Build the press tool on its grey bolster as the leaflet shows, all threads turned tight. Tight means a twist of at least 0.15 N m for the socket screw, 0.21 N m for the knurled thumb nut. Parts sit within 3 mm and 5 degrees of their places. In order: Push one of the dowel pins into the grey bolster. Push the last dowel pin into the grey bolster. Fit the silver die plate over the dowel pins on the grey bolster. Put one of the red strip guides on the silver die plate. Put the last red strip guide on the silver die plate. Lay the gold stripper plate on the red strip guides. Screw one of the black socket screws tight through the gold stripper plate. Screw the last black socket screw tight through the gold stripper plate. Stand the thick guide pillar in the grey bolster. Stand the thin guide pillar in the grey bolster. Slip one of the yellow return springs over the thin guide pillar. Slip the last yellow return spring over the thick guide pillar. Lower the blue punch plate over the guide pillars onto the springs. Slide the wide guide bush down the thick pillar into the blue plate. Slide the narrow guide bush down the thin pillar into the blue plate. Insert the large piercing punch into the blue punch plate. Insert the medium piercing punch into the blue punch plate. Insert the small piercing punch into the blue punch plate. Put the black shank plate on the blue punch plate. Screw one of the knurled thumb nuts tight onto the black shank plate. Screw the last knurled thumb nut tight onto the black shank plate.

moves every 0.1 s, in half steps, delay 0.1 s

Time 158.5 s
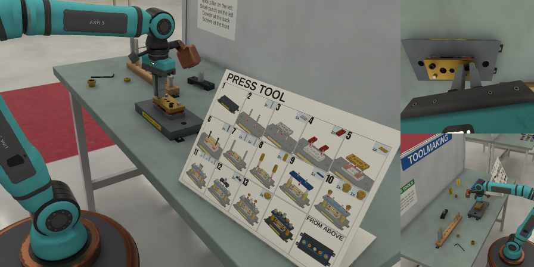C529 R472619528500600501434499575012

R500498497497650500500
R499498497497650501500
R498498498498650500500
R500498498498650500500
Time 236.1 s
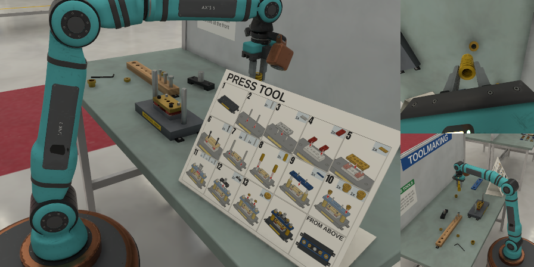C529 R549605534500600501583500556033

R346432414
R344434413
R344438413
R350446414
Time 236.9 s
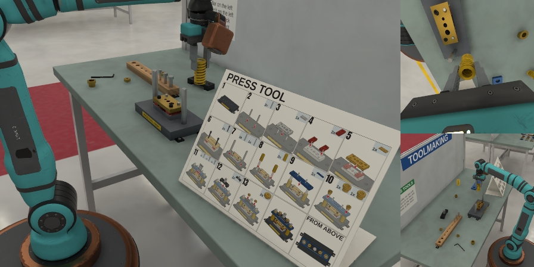C529 R502587507500600501583499556033

R456502475
R477506487
R490510493
hold
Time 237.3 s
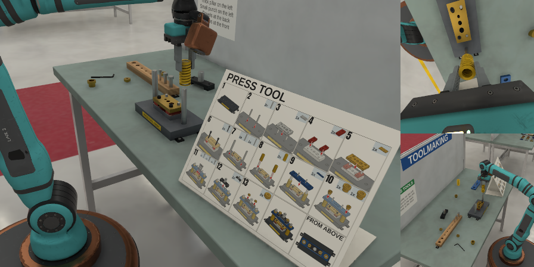C529 R494587502500600500583500556033

hold
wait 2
R498498499
hold
R497502498
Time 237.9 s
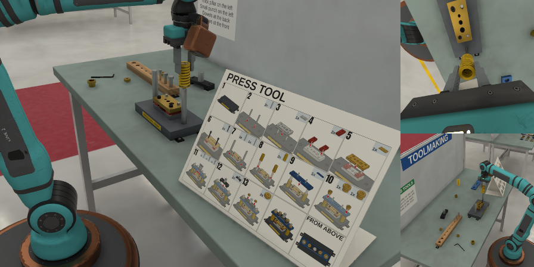C529 R493589502500600500583500556033

R497506498
R497508498
R498510499
R498510499
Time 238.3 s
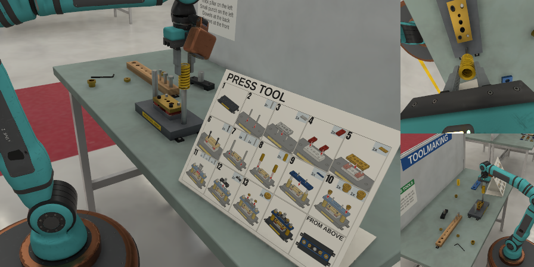C529 R493590502500600500583500556033

R498510499
R498510499
R498508499
R498506499
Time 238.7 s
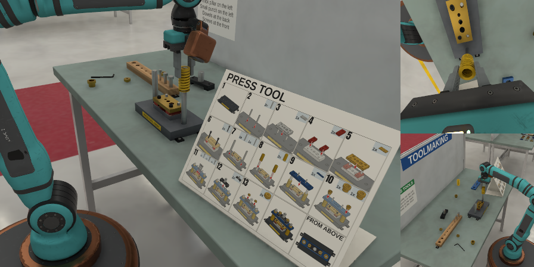C529 R493592502500600500583500556033

hold
hold
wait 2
R497504498
R497512498
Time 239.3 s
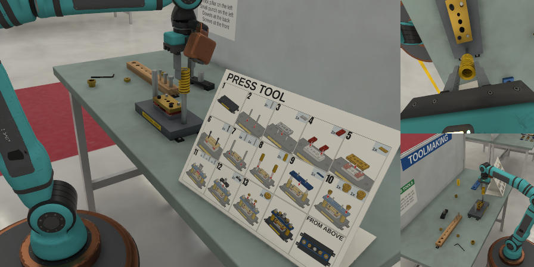C529 R493593502500600500583500556033

R498528499
R498542499
R498558499
R498568499
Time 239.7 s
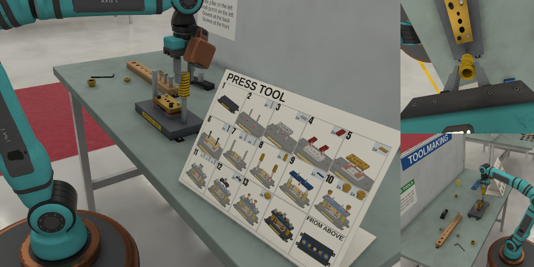C529 R493597502500600500583500556033

R498576499
R498578499
R498572499
R496564499
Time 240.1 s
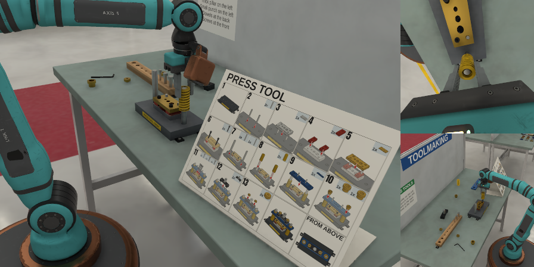C529 R493609502500600500583500556033

R496548499
R498532499
R498516499
hold
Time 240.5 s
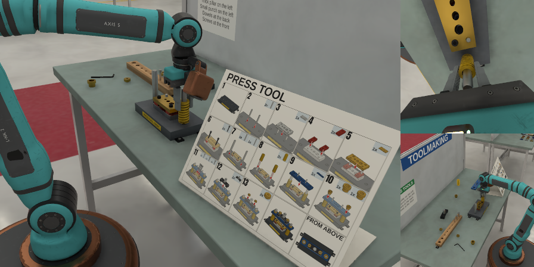C529 R493618502500600500583500556033

hold
hold
hold
R498498499500500500513
hold
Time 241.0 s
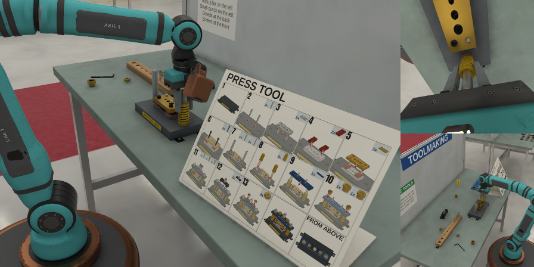C529 R493619502500600500583500556033

hold
hold
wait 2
R498478499
R498454499
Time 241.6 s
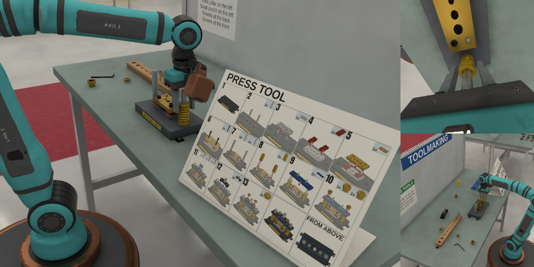C529 R493619502500600500583500556046

R498428499
R498410499
R500404500
R503406502500500500512
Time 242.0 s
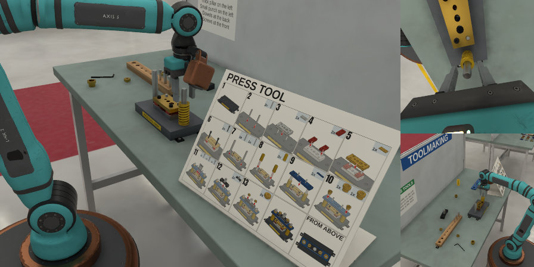C529 R493608502500600500583500556046

R519422508
R539442514
R568464525
R597482532
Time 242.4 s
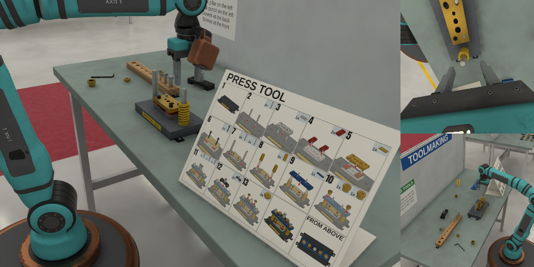C529 R497596504500600500583500556058

R627498533
R650510532
R663520524
R670526517
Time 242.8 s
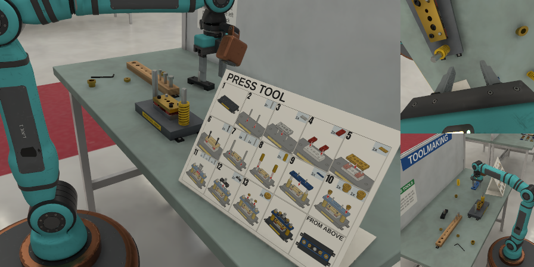C529 R517596509500600500583500556058

R671530508
R671532501
R672534497
R671534491499500497500
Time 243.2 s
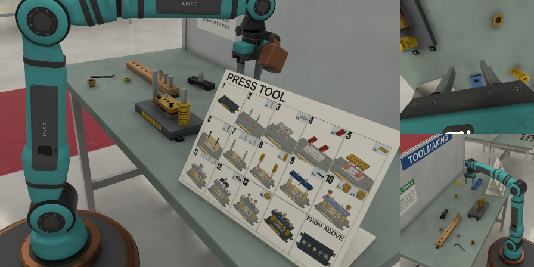C529 R545601511499600500583501556058

R672536487
R672536487
R672536487
R668536489
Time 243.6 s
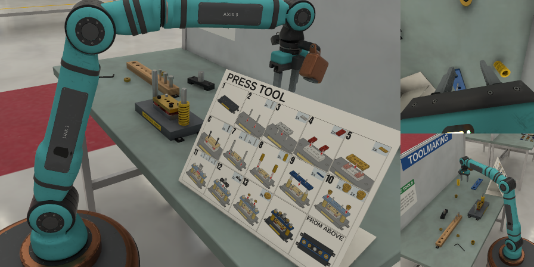C529 R573607509500600500582500557058

R653536493
R632536496
R602532497
R572530498
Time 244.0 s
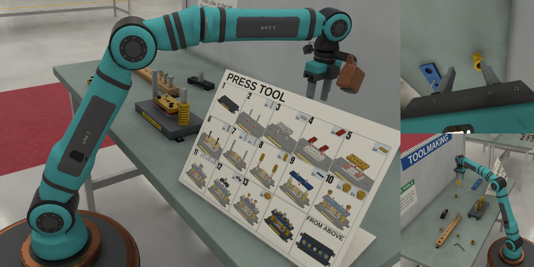C529 R598613508500600500582500557058

R542524499
R519518501
R506510502
hold
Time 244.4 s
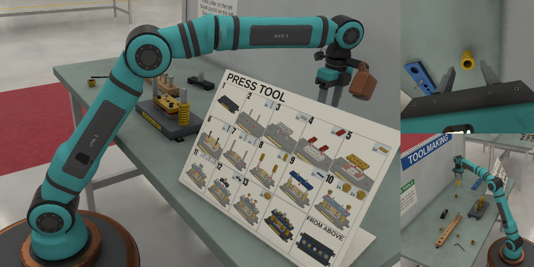C529 R605617508500600500583500556058

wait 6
R496496499
hold
hold
R497504498
R497514498
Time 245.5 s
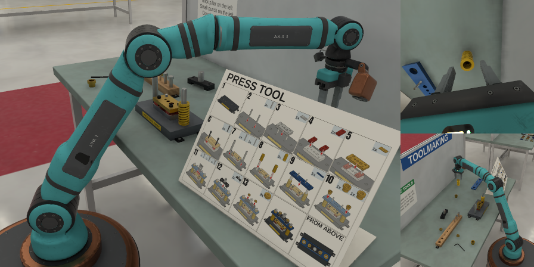C529 R605618508500600500583500556058

R497530498
R497540501
R497540501
R497532501
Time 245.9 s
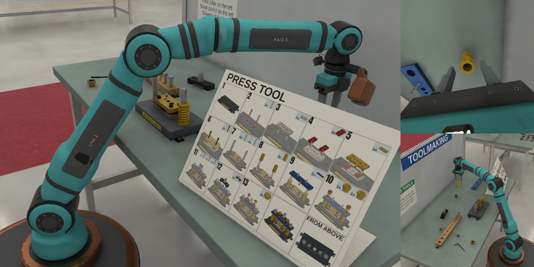C529 R605622508500600500583500556058

hold
R497508498
hold
hold
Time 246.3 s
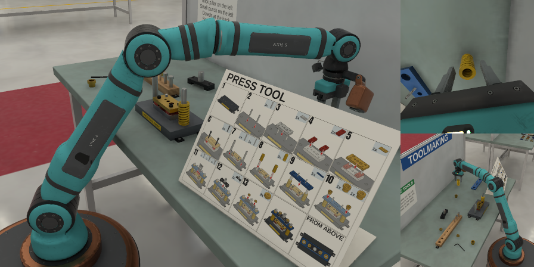C529 R605627508500600500583500556058

R497496501
R497496501
R497496501500500500465
hold
hold
